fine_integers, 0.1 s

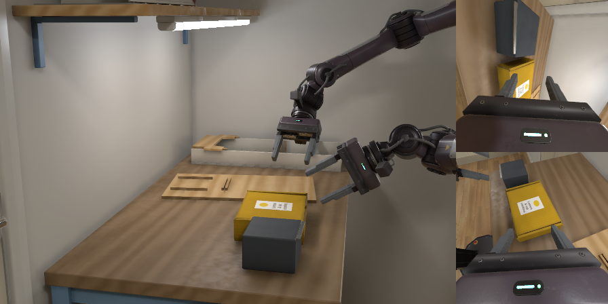R 583 -131 141, 15 73 -66, 98 -20 1, 79. L 494 127 146, 87 4 -50, 50 3 87, 60. Base. Camera 431 1343 509, 21 -95 -23, -98 -21 0
58321,-13134,14146,-19098,-15745,-8694,7928,49437,12691,14563,15457,16288,9439,5982,0,0,0

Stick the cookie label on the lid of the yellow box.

57646,-17284,15403,-19648,-14978,-9133,7928,49378,12695,14632,15446,16288,9445,5982,3,-1,1
